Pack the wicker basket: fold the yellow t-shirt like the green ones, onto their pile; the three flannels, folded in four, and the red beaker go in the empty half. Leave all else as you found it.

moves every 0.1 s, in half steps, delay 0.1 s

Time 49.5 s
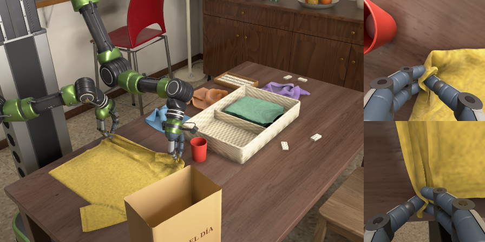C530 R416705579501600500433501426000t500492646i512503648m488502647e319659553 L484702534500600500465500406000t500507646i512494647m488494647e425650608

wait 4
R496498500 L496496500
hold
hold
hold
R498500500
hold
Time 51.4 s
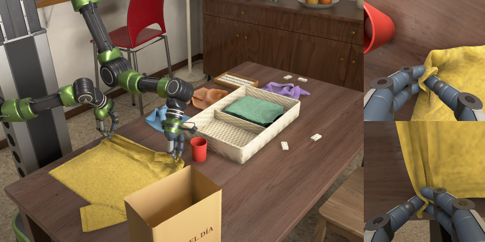C530 R416705579503600503433504426000t500492646i512503648m488502647e317659552 L483700534501600501460501408000t500507646i512494647m488494647e426650607

R483494486513500489500 L476486478504526498500
R480494484513500489500 L473488474504526496500
R478496482513500489500 L471490473504524496500
R480496482511500489500 L469494473502522498500
R480500482511500489500 L469496473502520498500
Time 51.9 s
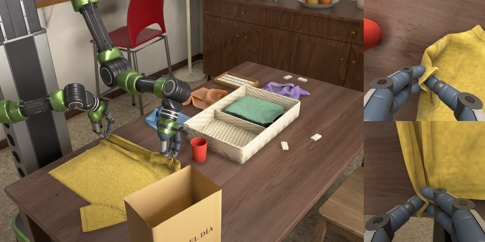C530 R413703576511599512434516427000t500492646i512503648m488502647e309658552 L479698529503600503444504417000t500507646i512494647m488494647e426648604

R480500482509500491500 L469500473502520498500
R480502482509500491500 L469502473502520498500
R480502482509500491500 L469502471502520498500
R480504484509500491500 L469504471502518498500
R480504484509500491500 L469506473502518498500
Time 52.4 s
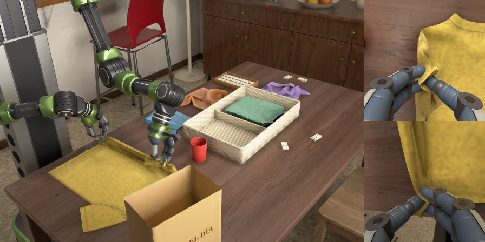C530 R409703573517597519435526428000t500492646i512503648m488503647e302657554 L473698524505600504433506426000t500507646i512494647m488494647e425647600

R480506484509500491500 L472510475502518498500
R480506484509500491500 L472510475502518498500
R480508484509500491500 L473512474502518498500
R480508484509500491500 L471512473504520498500
R480510484511500491500 L472514475504522498500
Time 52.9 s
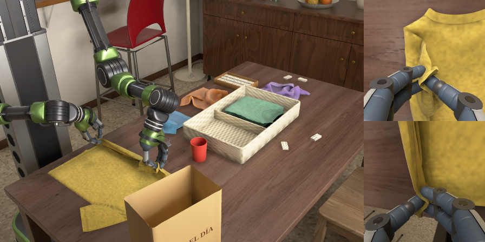C530 R406704569524594526437535430000t500493646i512503648m488503647e296656557 L467700518508600505424509435000t500507646i512494647m488494647e425646596

R483510486511500491500 L472516475504522498500
R485512485513500489500 L474520478502524498500
R485514487513500489500 L478522480502524498500
R487514489513500489500 L483522486502524498500
R491512493511500489500 L487520489502522498500
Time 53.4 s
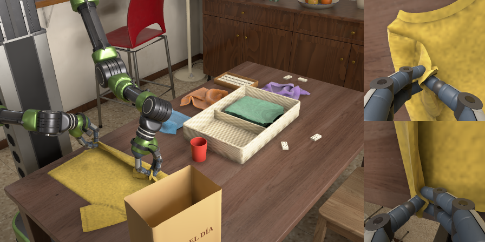C530 R403707566530589533440545434000t500493646i512503648m488503647e293654562 L462704513510599506415511448000t500507646i512493647m488494647e424643591

R494508497509500491500 L491516495502520498500
R496506498507500493500 L494512499502514498500
hold
L498502500500504498500
R500500502
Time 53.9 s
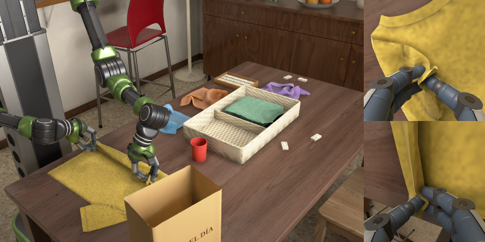C530 R401709565535585539443553437000t500493646i512503648m488503647e293654565 L460707511512599506410513459000t500507646i512493647m488494647e424642589

hold
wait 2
L500498502
L500498504
R500500502
L500500504
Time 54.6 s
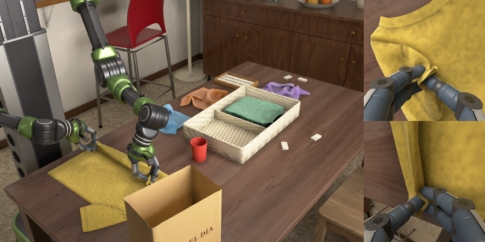C530 R401709565535585539443553437000t500493646i512503648m488503647e293654565 L460707511513599505409514460000t500507646i512493647m488494647e424642589

hold
hold
Rt500527483i500477486m500479487 Lt500472482i500523487m500522487
R498498502t500510492i500494494m500495494 Lt500489492i500507494m500507494
Rt500490499i500513499m500514499 Lt500510499i500490499m500489499
Rt500483501i500519500m500516500 Lt500518500i500484499m500483500
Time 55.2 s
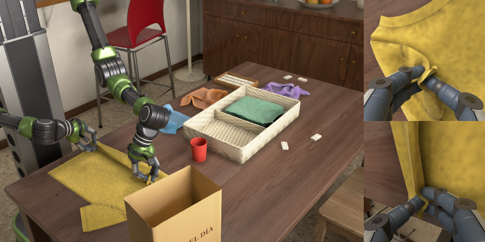C530 R402709565535585539443553437000t500493644i512504646m488504646e293654564 L460708511513599505409514460000t500507644i512492646m488493646e424642589

Rt500480502i500521501m500521501 Lt500520502i500482501m500482501
Rt500489501i500512500m500513500 Lt500512501i500489501m500490501
Rt500497500m500506500 Lt500503500i500496500m500497500
Ri500501500
L498496500t500499500i500501500
R500498500
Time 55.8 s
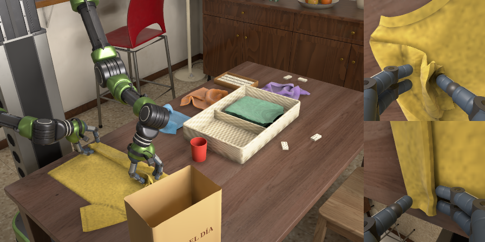C530 R402709565535585539443553437031t500475645i512524646m488523646e293654565 L460708511513599505409514460032t500525645i512476646m488476646e424642589

R498496498 L498494500
hold
R496494496 L496494500
R494494497 L496494500
R493492495 L494492501
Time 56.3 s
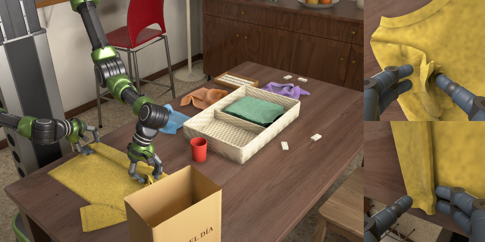C530 R401708565535585539443553437031t500475645i512524646m488524646e293654565 L460707511513599505409514460031t500525645i512477647m488476646e424642589

R491492495 L494492501
R491490493 L494488499
R489488491 L492486499
R487484489 L492482499
R487478487 L492478499
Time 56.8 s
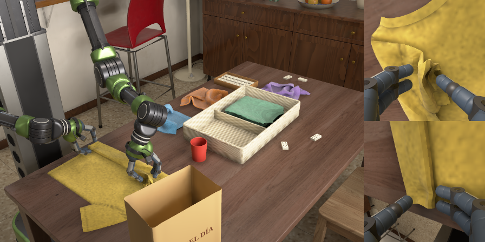C530 R400706563536585539443553437031t500475645i512524646m488524646e293654566 L459705511513599505409514460031t500525645i512477647m488476646e423642589

R487474487 L492474499
R489470489 L492468497
R489466491 L492466499
R491464493 L492464499
R493470495 L494470501
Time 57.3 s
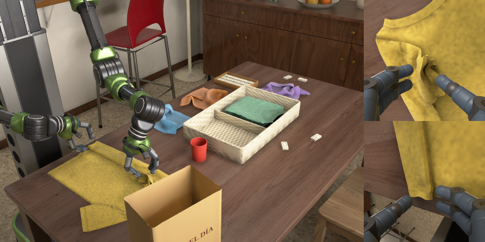C530 R397700560536585539443553437031t500475645i512524646m488524646e292653569 L457699510513599505409514460031t500525645i512477647m488476646e422643589

R496480498 L496480500
hold
hold
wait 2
L501500506500496502500
L501502510498492504500
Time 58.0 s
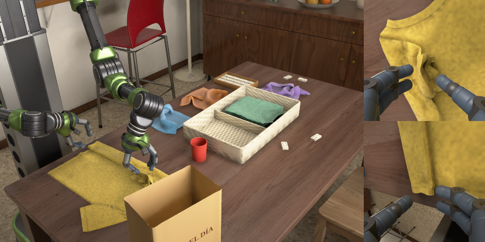C530 R397697560535585539443553437031t500475645i512524646m488524646e292653570 L457696510513599505409514460031t500525645i512477647m488476646e422642589

L501506516497486506500
L502510520495480509500
L502514522493476511500
L500518524491472513500
L500522522491470513500
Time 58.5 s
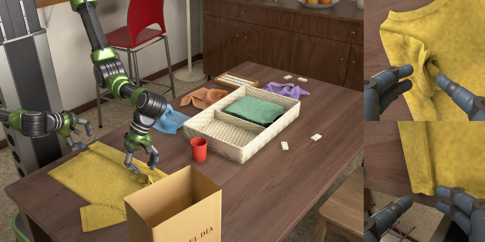C530 R397697560535585539443553437031t500475645i512524646m488524646e292653570 L457698512508600504413509451031t500525645i512477647m488476646e422644592

L500524518491470511500
L499528514495478509500
L499530508
L499534506
L498536504
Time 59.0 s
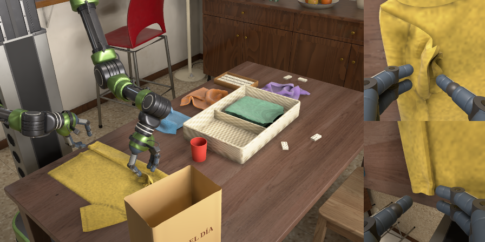C530 R397697560535585539443553437031t500475645i512524646m488524646e292653570 L457703516500600500423500436031t500525645i512477647m488476646e421647598

L498534502
L498528502
L500522500
L498516502
hold
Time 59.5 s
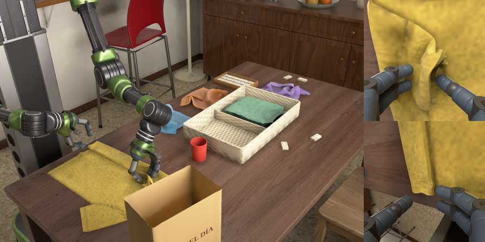C530 R397697560535585539443553437031t500475645i512524646m488524646e292653570 L457710516500600500423500436031t500525645i512477647m488476646e421648598

hold
hold
Lt500501500i500499500m500499500
L498502498t500510500i500489500m500489500
L496504496502500498500t500521500i500478500m500478500
L494504497t500532498i500467498m500467498
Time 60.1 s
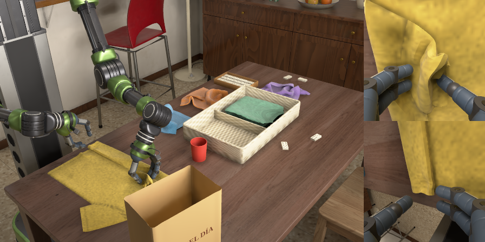C530 R397697560535585539443553437031t500475645i512524646m488524646e292653570 L457711516500600500423500436035t500527645i512475646m488475646e421647598

L492504497t500530497i500467497m500468498
L492504499t500523497i500474496m500474497
L492502497t500508499i500484497m500484497
L494500497t500494502i500498500m500498500
L494498497t500478503i500518504m500518503
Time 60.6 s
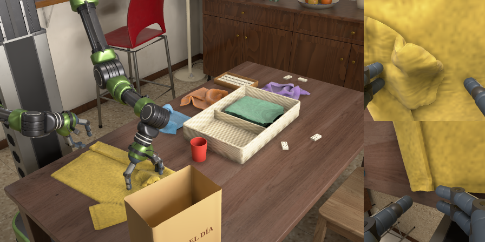C530 R397697560535585539443553437031t500475645i512524646m488524646e292653570 L456712515501600501423501436112t500564643i512435643m488436644e421647597

L494498497t500466500i500531503m500530503
L492500497t500462495i500535500m500535500
L492502497t500472494i500528497m500528497
R500500500 L492504497t500483496i500522497m500522497
L494502497t500494500i500513499
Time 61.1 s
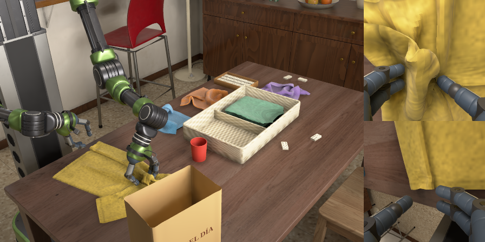C530 R396697560535585539443553437031t500475645i512524646m488524646e292653570 L455711514501600501423502436036t500522642i512469645m488469645e421647596

L493500495t500500503i500506501m500505501
L491500495t500502503
L491500495t500502502i500500501
L492502497t500502501
L492502497t500502501i500500501m500500501
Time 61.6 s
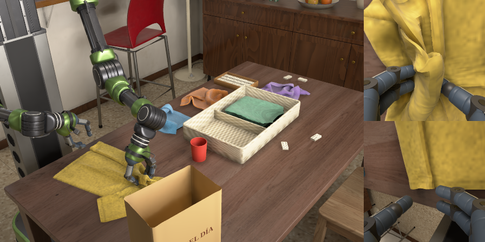C530 R397697560535585539443553437031t500475645i512524646m488524646e292653570 L453711513501600501423501436022t500518643i512480645m488480645e420647596

L492502497t500503501
L492502497i500499501m500500501
Lt500502501
Lm500500501
hold
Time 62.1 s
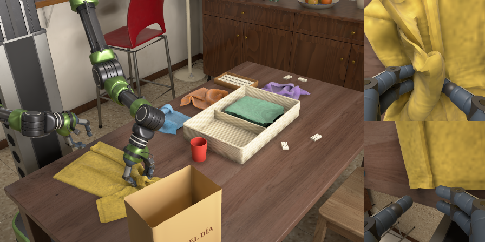C530 R397697560535585539443553437031t500475645i512524646m488524646e292653570 L452711512501600501423502436026t500521645i512479646m488479646e420647595

hold
L498500502t500501500
L498498502t500505500i500496500m500496500
L498494502t500511501i500490501m500490501
L498492502t500513500i500487500m500487500
L498492502t500510500i500488500m500488500
L498492502t500506500
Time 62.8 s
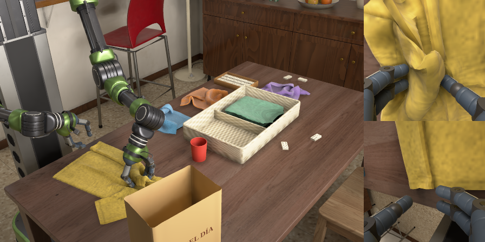C530 R397698560535585539443553437031t500475645i512524646m488524646e292653570 L452711512501600501423501436047t500533645i512469647m488469647e420647596

L498492500i500497500m500497500
L498492500
L498492500i500501500
L500490500
L500488502
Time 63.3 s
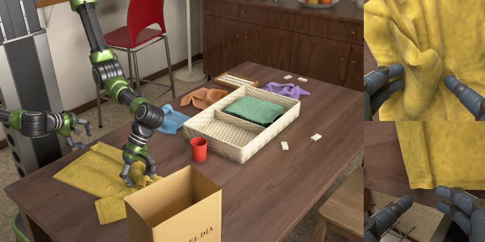C530 R397697560535585539443553437031t500475645i512524646m488524646e292653570 L452709511501600501423501436055t500536645i512464646m488464647e420647596

L500484502
L500480502
L498478502
L498472502
L498470502
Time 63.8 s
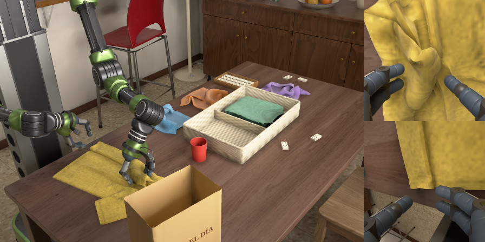C530 R397697560535585539443553437031t500475645i512524646m488524646e292653570 L452706512501600501423501436055t500537645i512465646m488464647e420647596

L498476502
hold
hold
hold
R495496488498502502500 L502492500t500496500i500504500m500504500
R491492473496504504500 L506486497500498500500t500489500i500511500m500512500
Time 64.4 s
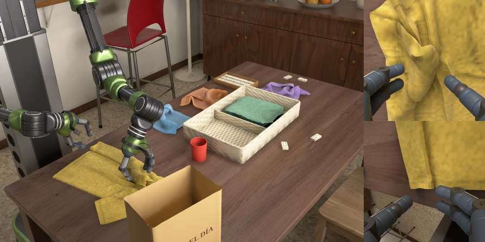C530 R397698560535585539443553437031t500475645i512524646m488524646e292653570 L452702512501600501423501436055t500537645i512465646m488464647e420647596

R487488449493508509500 L510478495500496500500t500492498i500506499m500506499
R484484431489512513500 L514472495500494500500t500498500i500502500m500502500
R484480411488514517500 L517466492500492500500t500498500i500501500m500502500
R485478399486516521500 L519460492498492500500t500488497i500509498m500510498
R490476392484516522500 L521460490498490500500t500498500i500502500m500503500
